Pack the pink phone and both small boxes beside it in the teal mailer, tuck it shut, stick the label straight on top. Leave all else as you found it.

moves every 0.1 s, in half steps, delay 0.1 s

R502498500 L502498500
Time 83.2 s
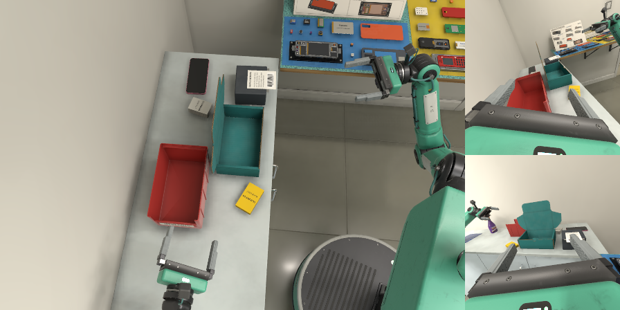C567 R582732410401507487487498599110e671807381 L468731295517516597587543478110e508765175

R502492500 L502492500
R501480498e498482500 L501480498e499482502
R501468498e500468498 L501468498e500468502
R503466497e499466496 L503466497e500466502
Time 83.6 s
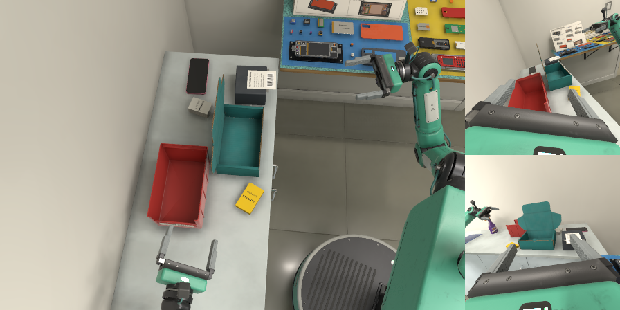C567 R582729410401507487487498599110e671805382 L468729296517516597587543478110e507764176

R504478499e500478498 L504478499e500478502
R502490500
hold
hold
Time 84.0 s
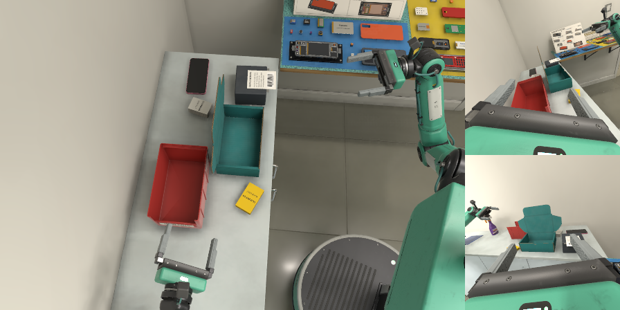C567 R582726410401507487487498599110e671800381 L468725296517516597587543478110e508759175

hold
R479474507506494480500 L515510501496486517500
R453454519513490462500 L527524502492470537500
R443444530518488455500e488348655 L532524496493464547500
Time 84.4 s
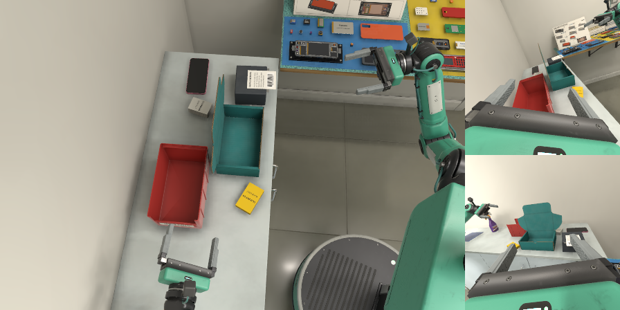C567 R577721412404521484482496598110e673788395 L471728296505520598583553485110e510758170

R440444535520488454500e480332639 L529516491496464552500
R420458527522478470500 L516508482502468559500
R394484511521462493500 L504500472504472567500
R379506494517454510500e440440543 L496500464501476574500
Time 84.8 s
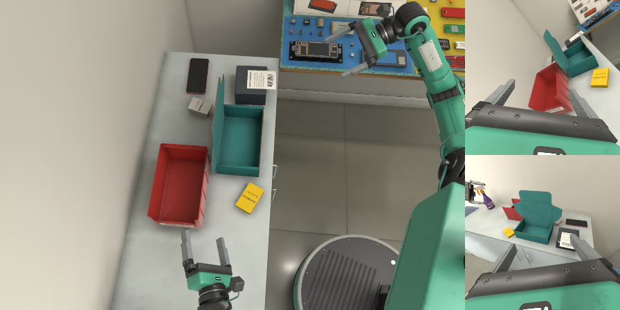C567 R560713417414544473464486592110e668758418 L475730293473515595555583502110e516754158

R372516481513456520493e403486525 L491502461499480581500
R378516470508468508500e383496520 L493506461495486581500
R387512465506482490500e377484517 L499510461490490580500
R407522465508496471500e388470514 L507514461487494581500
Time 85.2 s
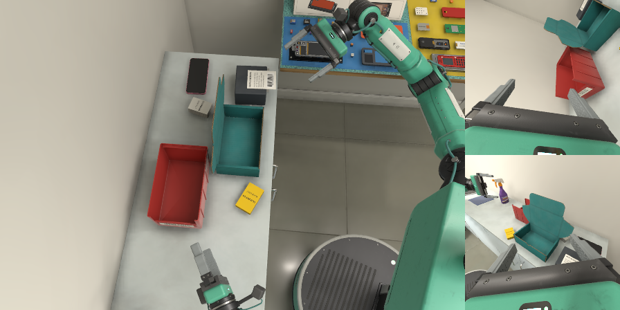C567 R535716413422544456444479580110e646754423 L473732285459498591500600502110e525758150

R427548462510504455500e401466509 L516520463481498585500
R453578458513506450500e420480501 L526522471479502585500
R470606452516500453500e439498494 L536520479477506586500
R484614452513494462500 L542518488477510584500
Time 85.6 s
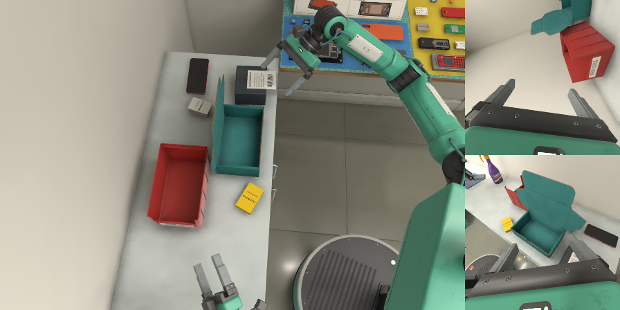C567 R523732405440571462440492580103e630749424 L478736279465487593441580489110e532756143

R495596462511494471500 L548514493478514581500
R500566475507496480500 L553512498480518581500
R502528489 L555510499482522580500
L554510502484522578500
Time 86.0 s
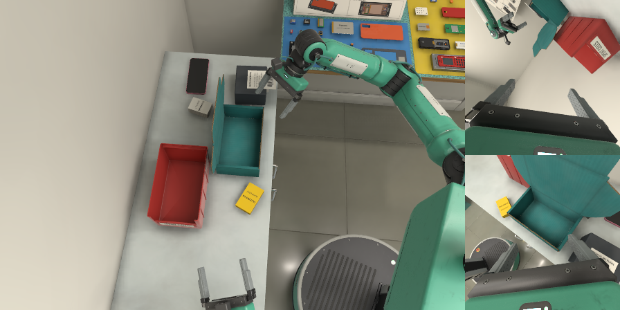C567 R521746399453581465437497578103e626751423 L488739278486485598405531491110e533750139

R504498499 L554510503484524578500
L542508504488520561500
L521504501495510530500
hold
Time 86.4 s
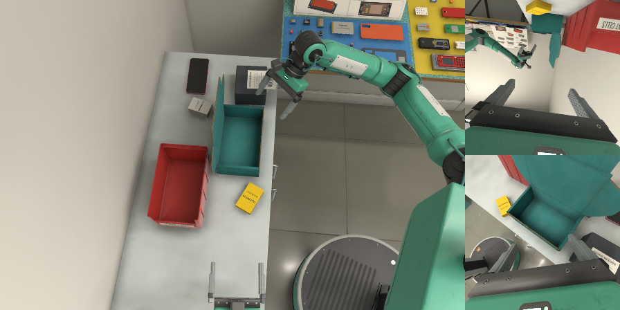C567 R521746399453581465437497578103e627752423 L496741279504491600401488503110e532746139

hold
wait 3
R502496500 L504496499
hold
L504496499
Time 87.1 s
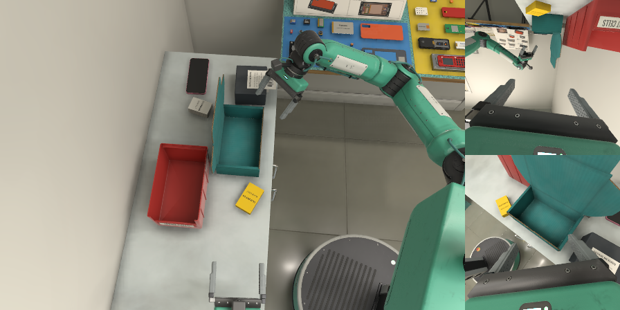C567 R521746399453581465437497578103e627751423 L497741279504491600401489503110e532746139

hold
hold
L517504502493510532500
R504498499 L532508503489520564500
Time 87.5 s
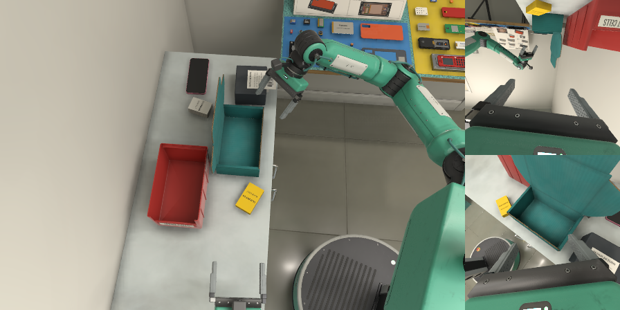C567 R521746399453581465437497578103e627751423 L497741279505492600401487504110e532746139

L534510504488526579500
L528510506488526579500
L522508507488526579500
L516510506488526579500
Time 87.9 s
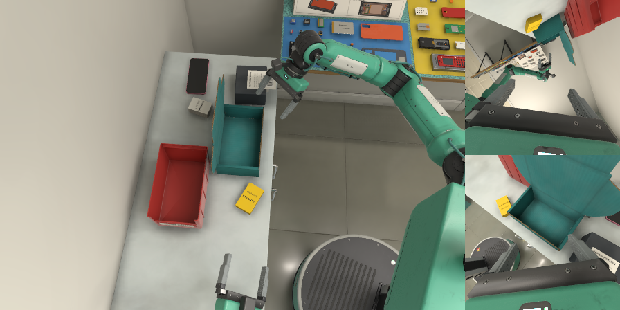C567 R522746399453581465437497578103e627751423 L504743281525511596432432526110e526743142

L505510505486526577500
L499512506484526578500
L494514508483526576500
L490516509480526573500
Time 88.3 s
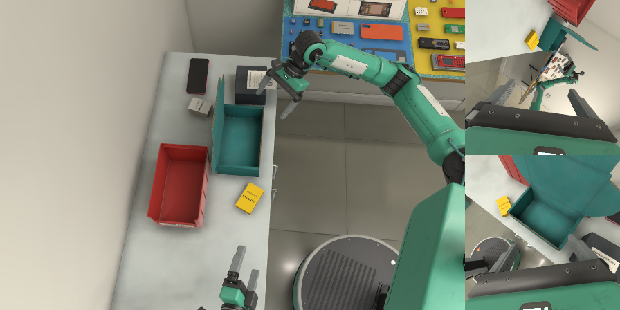C567 R522746399453581465437497578103e627751423 L504746282529534589478412541110e522742146

L485516508476526570500
L481518509473526568500
L482518512469524567500
L485518516466522564500
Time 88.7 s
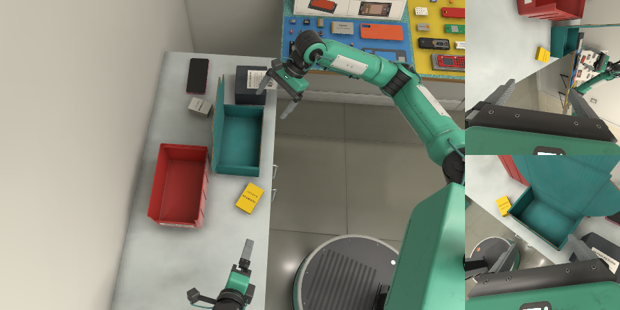C567 R522746399453581465437497578103e627751423 L500751284519566573537426557110e511739157

L493516520463520560500
L502518524462520556500
L510514524460516557500
L512508524462512556500
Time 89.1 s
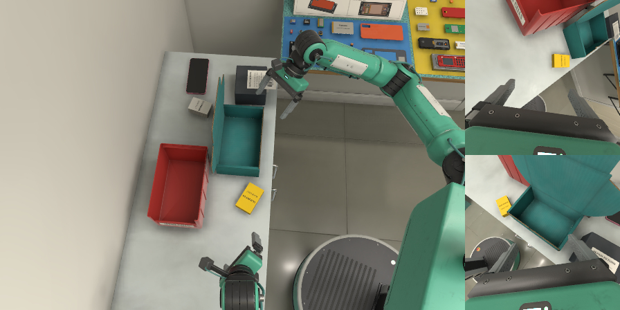C567 R522746399453581465437497578103e627751423 L499754289499585553567461563110e504735168

L510504518468510549500
R501498498 L510506514474506537500
L505504505485504522500
hold
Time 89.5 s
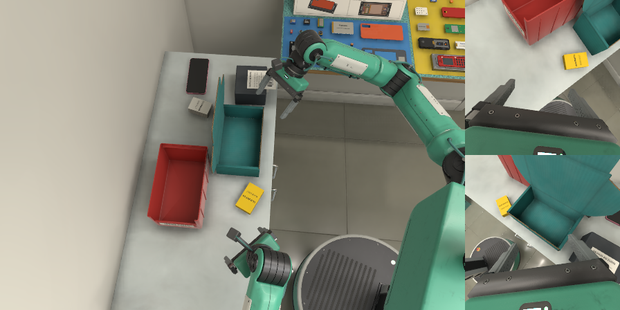C567 R522746400453581465437497578103e627751423 L500756293473590535577499563110e496730184

L501498498500500500500
hold
hold
L501500498
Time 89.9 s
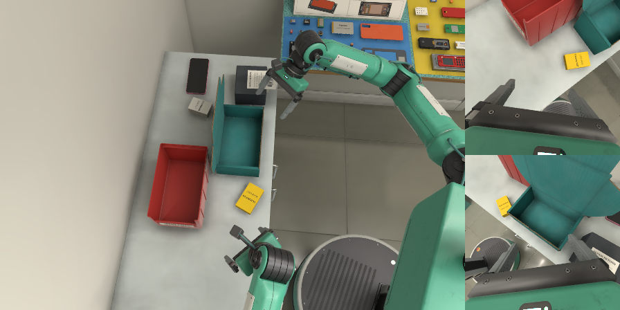C567 R522746399453581465437497578103e627751423 L500756293472590534578500563110e495729186

L501502496
L501502496
hold
hold
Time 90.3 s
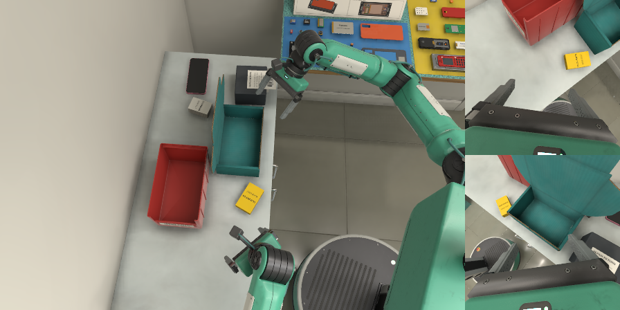C567 R522746399453581465437497578103e627751423 L500756292472590534578500563110e495729186

R501496498
R501488498e496490499 L501488498e500490502
R501472498e496476499 L501474498e500474502
R501462498e496464499 L501462498e500464502
R503464497e496466499 L503464497e500466502
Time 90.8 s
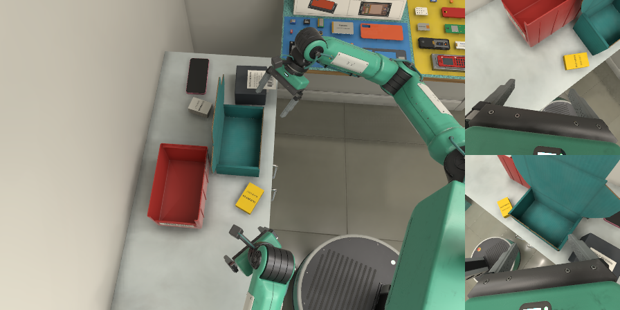C567 R522742399453581465437497578103e627749423 L500753292472590534578500563110e495727186

R502476500e496478499 L501476498e500478502
hold
hold
R501498498
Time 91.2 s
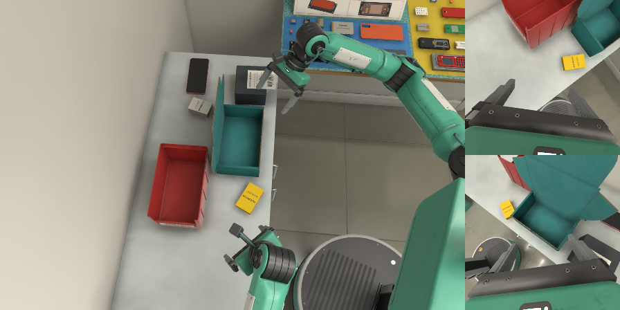C567 R522739400453581465437497578103e627744423 L500749292472590534578500563110e495722186

hold
hold
B500498501
B502490505
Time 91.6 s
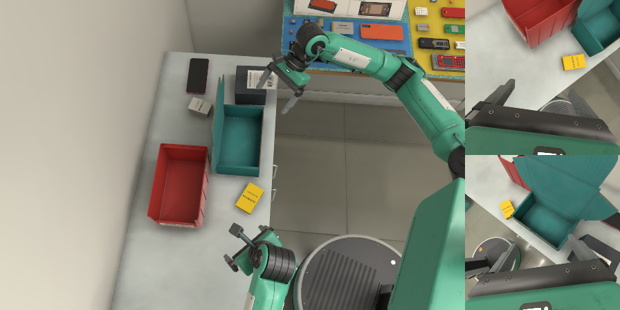C567 R522739399453581465437497578103e627744423 L500749292472590534578500563110e495722186

L502498500 B504479511
B506468518
B508459523
B510451527
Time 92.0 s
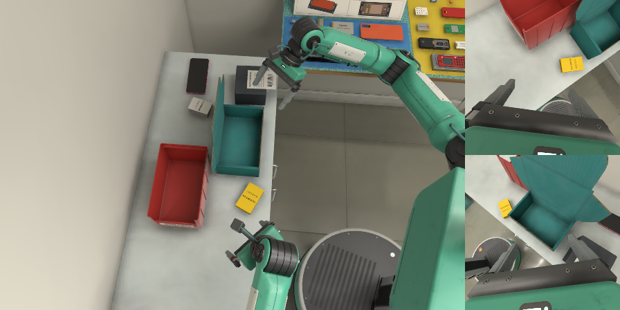C567 R519739404454581463434497575103e624744430 L502749296471590533575500566110e500722189

B511444530
B512438534
B513435537
B514433537
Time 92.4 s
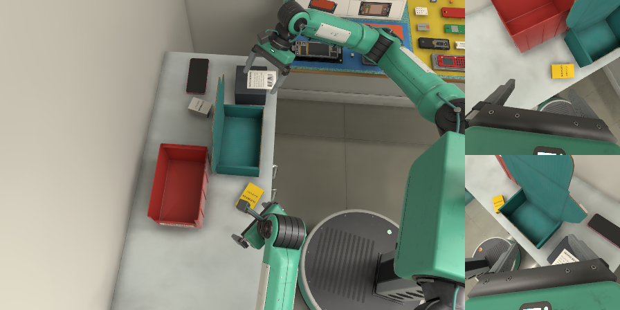C567 R511739420458581458427497568103e611744458 L505749310467590530568500574110e516722204

B514433537
B513435536
B512438534
B511443531
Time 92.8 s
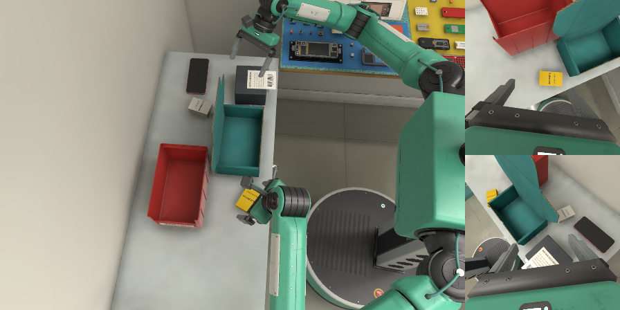C567 R501739434463581454420497560103e597744482 L507749325465590526560500580110e529722220

B510451528
B508460523
B506469517
B504479511
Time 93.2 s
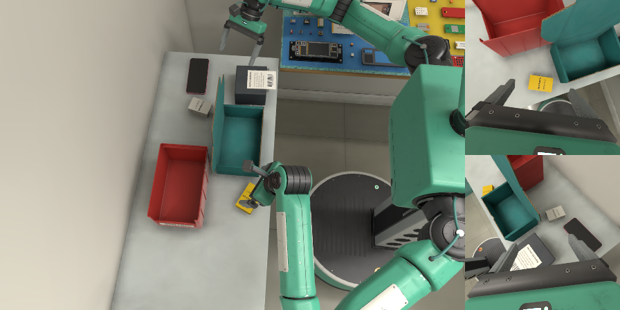C567 R494739442466581452416497555103e588744494 L507749333463590524554500584110e535722228

B502491505
hold
hold
R478520509502488500500 L504528493 B500500500
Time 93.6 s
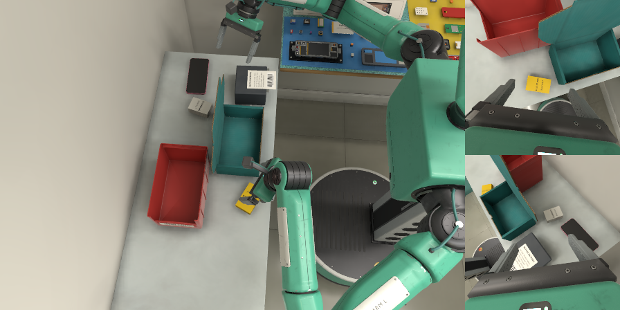C567 R493739443467581451415497553103e584744499 L507749334463590523553500585110e537722232

R449548529503476497500 L507558494
R429566538503472497500 L506580492
R423568539503472497500 L506584490
R421568539506472499500 L504572493
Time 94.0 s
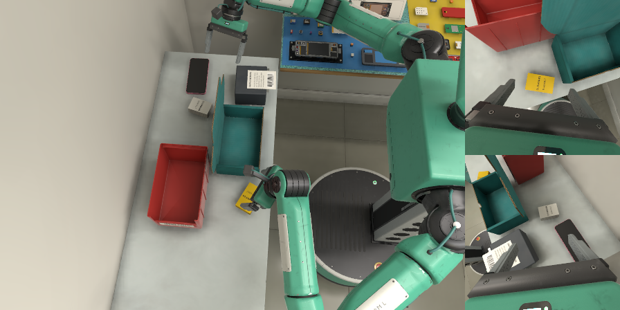C567 R479751450479582448407499536103e575745492 L508764333463590523553500585110e541730229

R421568539506470499500 L500554498
R421572541506470499500 L497528503
R429574538506472499500
R455568517506478501500 L502498500
